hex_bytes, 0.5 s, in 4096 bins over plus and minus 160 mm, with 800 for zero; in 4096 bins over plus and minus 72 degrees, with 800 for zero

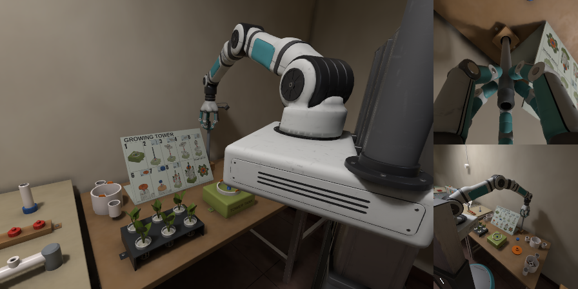R -33 244 1118, -1 100 0, -87 0 -49, 26, tips 0 -22 147, 19 -6 147, 12 17 147, -12 17 147, -19 -6 147. Base. Camera 1254, 1 30 95, 100 -5 0

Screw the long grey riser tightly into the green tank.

80B7F9878800800800FAA8008517FE7D58097EE7E67D77F28177DE7F282B8107EE800800800
